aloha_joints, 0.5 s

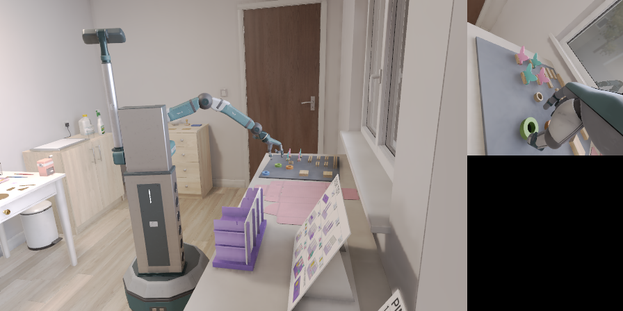R joints 80 62 66 9 -11, 194 -739 73, -10 -13 -99, 32 -94 9, 36, tips 15 11 124, 15 82 126, 7 43 74. Torso joints 649. Base. Camera -1813 -574 669, 96 5 -28, 4 -100 -5
[1.403, 1.079, 1.158, 0.156, -0.197, 0.38, 0.015, 0.011, 0.124, 0.015, 0.082, 0.126, 0.007, 0.043, 0.074, 0.649, 0.000, 0.000, 0.000]

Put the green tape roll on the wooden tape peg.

[1.421, 1.093, 1.128, 0.168, -0.209, 0.38, 0.015, 0.011, 0.124, 0.015, 0.082, 0.126, 0.007, 0.043, 0.074, 0.649, 0.000, 0.000, 0.000]
